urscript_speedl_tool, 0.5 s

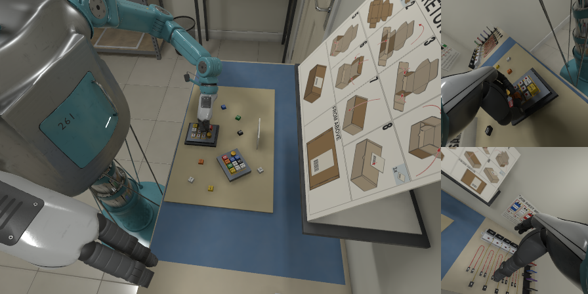R -142 289 69, 0 100 0, 95 0 -32, 96, tips 15 -12 123, 21 106 124, 4 106 125. L -81 776 620, 0 100 0, 8 0 100, 5, tips 18 -32 107, 18 -59 108, 7 -43 67. Base. Camera 818, -3 83 56, 100 3 0

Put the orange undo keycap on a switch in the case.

speedl(in_tool([0.000, 0.000, 0.000, 0.00, 0.00, 0.00]), a=5) # right
rq_move(0) # right
set_thumb([0.000, 0.000, 0.000]) # right
set_index([0.000, 0.000, 0.000]) # right
set_middle([0.000, 0.000, 0.000]) # right
speedl(in_tool([0.001, 0.001, 0.012, 0.00, 0.00, -0.01]), a=5) # left
rq_move(255) # left
set_thumb([0.000, 0.000, 0.000]) # left
set_index([0.000, 0.000, 0.000]) # left
set_middle([0.000, 0.000, 0.000]) # left
set_base([0.000, 0.000, 0.000])
